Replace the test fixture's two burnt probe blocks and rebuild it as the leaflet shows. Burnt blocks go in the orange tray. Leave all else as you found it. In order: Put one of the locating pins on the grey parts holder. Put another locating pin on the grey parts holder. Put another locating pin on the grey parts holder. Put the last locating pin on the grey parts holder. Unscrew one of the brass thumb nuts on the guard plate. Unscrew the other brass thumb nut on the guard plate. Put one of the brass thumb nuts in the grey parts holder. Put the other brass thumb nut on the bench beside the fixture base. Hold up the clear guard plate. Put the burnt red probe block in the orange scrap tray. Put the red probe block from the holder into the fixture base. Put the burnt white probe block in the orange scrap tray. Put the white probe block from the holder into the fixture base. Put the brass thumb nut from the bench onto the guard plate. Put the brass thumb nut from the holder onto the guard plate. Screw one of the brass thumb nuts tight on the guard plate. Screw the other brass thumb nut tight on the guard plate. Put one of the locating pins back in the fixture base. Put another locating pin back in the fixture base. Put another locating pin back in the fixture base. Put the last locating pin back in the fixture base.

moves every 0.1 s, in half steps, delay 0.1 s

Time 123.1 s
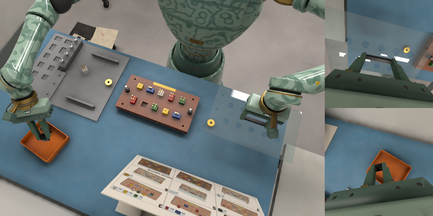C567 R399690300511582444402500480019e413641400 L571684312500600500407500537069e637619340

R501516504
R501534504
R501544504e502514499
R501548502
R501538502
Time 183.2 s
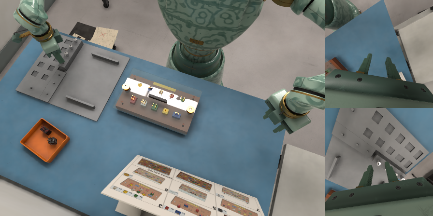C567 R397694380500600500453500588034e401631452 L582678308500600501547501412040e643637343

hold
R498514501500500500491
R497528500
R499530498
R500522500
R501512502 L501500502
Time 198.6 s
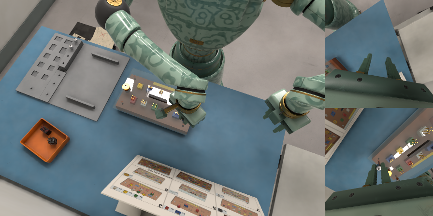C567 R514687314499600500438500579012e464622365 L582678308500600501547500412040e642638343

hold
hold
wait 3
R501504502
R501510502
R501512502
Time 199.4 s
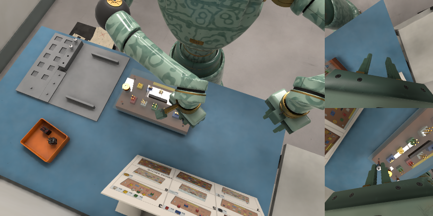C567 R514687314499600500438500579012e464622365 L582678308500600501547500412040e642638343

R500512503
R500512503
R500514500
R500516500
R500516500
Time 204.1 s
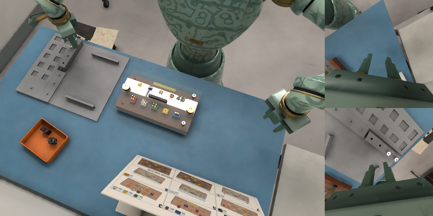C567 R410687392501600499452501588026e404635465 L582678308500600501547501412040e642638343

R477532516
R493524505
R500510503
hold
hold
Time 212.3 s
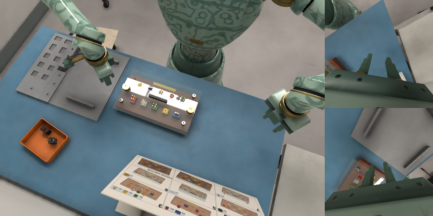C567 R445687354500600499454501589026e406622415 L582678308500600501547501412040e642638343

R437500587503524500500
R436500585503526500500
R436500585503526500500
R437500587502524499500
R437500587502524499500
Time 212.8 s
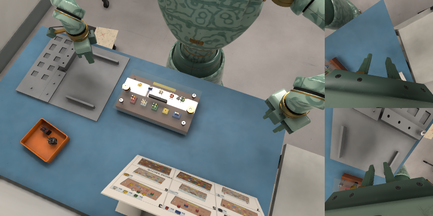C567 R428687377500600499475501597026e401628445 L582678308500600501547501412040e642638343

R436500585501524502500
R436500585501524502500
R443508578503522500500e532538583
R453520565503518500500e530536562
R467530543503512500500e521522539
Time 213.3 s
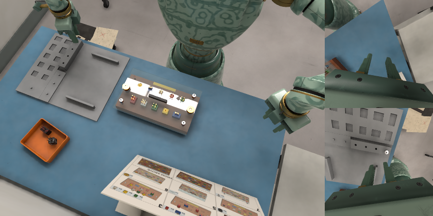C567 R412688400501600499497501600026e407638473 L582678308500600501547501412040e642638343

R483532522
R495524506501502502500
hold
hold
hold
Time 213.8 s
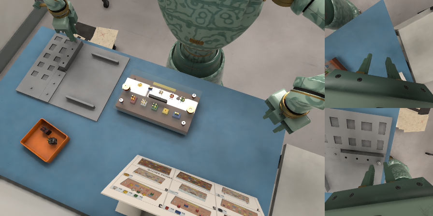C567 R407694406501600500503500600026e410641478 L582678308500600501547500412040e642638343

hold
hold
R498514501
R498528501
R500528500
R500522500
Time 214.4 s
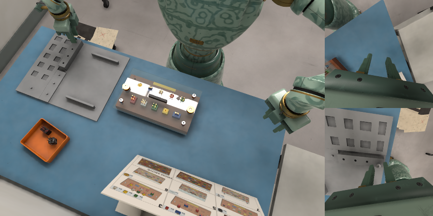C567 R407698406501600500503500600026e410641478 L582678308500600501547500412040e642638343

hold
R500502500
hold
hold
R501498502500500500474
hold
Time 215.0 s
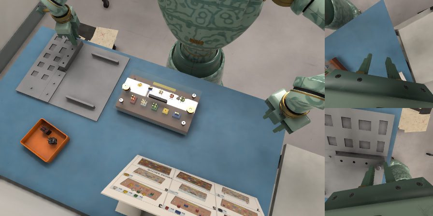C567 R407700405501600500503500600026e410641478 L582678308500600501547500412040e642638343

R500500500
hold
R501496502
R501480502
R500462500e500502500
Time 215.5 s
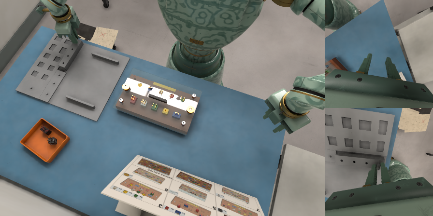C567 R407699405501600500503500600012e410641478 L582678308500600501547500412040e642638343

R502444499e498500497
R508432494500496500500
R532434480500486500500
R558446461502474499500
R576470448502466499500
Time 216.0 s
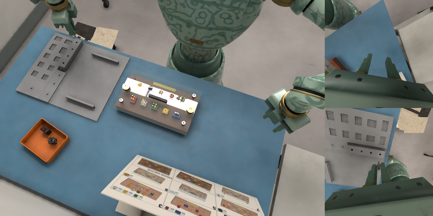C567 R412684402500600499495501600012e409639476 L582678308500600501547500412040e642638343

R584490442500464500500
R589498442500462500500
R589500442499462498500
R587500440499462498500e486460397
R587498440499462498500e495456393
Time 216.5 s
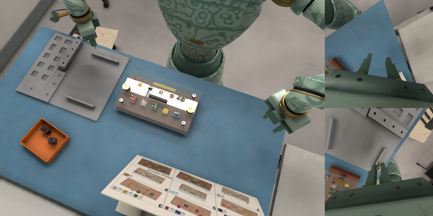C567 R437681384500600501458499591012e401627447 L582678308500600501547500412040e642638343

R586498441497462500500e507462389
R587500440499462498500e516472385
R587500440499462498500
R587500443499462498500
R579506449499466498500
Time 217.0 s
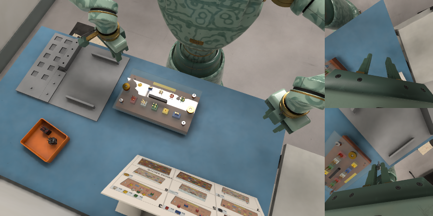C567 R458681370499600501432499573012e404620421 L582678308500600501547500412040e642638343

R565514456499472498500
R539522472497482500500
R516526488
R503518498499498498500
hold
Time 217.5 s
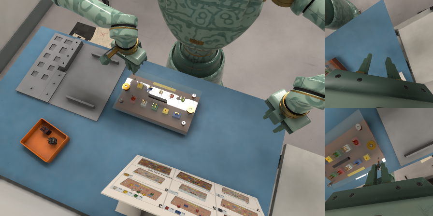C567 R469686362499600500419499559012e411621403 L582678308500600501547500412040e642638343

hold
hold
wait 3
R500506500
R501512502
R501512502
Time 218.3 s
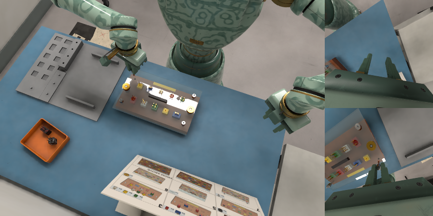C567 R469688362500600500419499559012e411622403 L582678308500600501547500412040e642638343

R500512500
R500512500
R501514502
R501516502
R501518502
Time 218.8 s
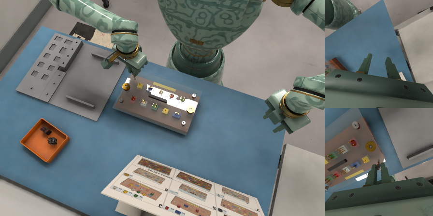C567 R469692361499600500419499559012e411625402 L582678308500600501547500412040e642638343

R500520500
R500520500499500498500
R500522500
R498524501
R500518500
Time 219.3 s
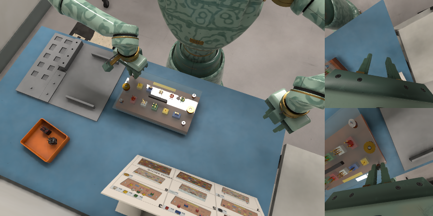C567 R469696361500600500419500559012e411627402 L582678308500600501547500412040e642638343

hold
R500506500
R500500500
hold
hold
hold
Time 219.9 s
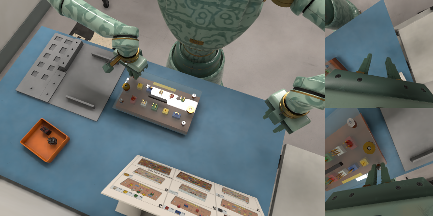C567 R469697361500600500419500559012e411628402 L582678308500600501547500412040e642638343

R500500500500500500528
hold
hold
hold
R500488503
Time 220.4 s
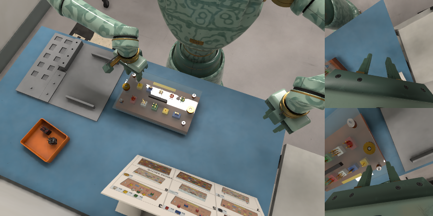C567 R469697361500600500419500559040e411628402 L582678308500600501547500412040e642638343

R500468503
R500444500
R500424500
R488418504
R464424508
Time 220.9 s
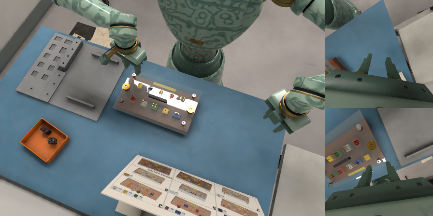C567 R469683362500600500419500559040e411621404 L582678308500600501547500412040e642638343

R440444513
R423474516
R421494517
R430504516
R451512510
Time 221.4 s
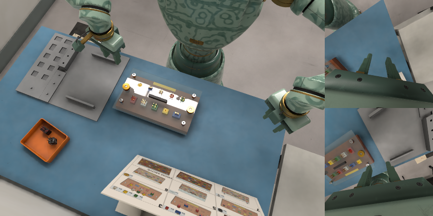C567 R452674365501600500419501559040e405618419 L582678308500600501547501412040e642638343

R476518505
R492516503
hold
hold
R500500500
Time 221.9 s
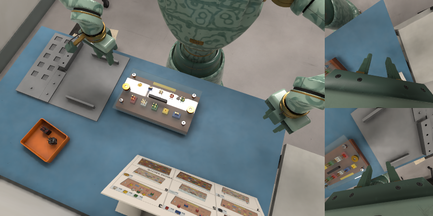C567 R447677366500600500419500559040e403621425 L582678308500600501547500412040e642638343

hold
hold
hold
R501498502
hold
hold
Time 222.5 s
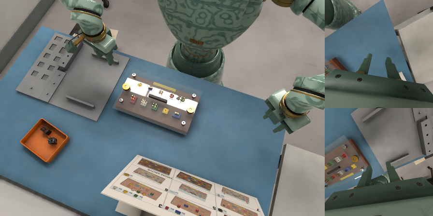C567 R447677366500600500419500559040e403621424 L582678308500600501547500412040e642638343

hold
hold
hold
hold
hold
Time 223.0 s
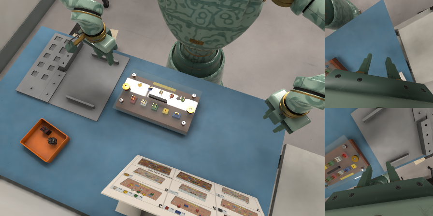C567 R447677366500600500419500559040e403621424 L582678308500600501547500412040e642638343

done
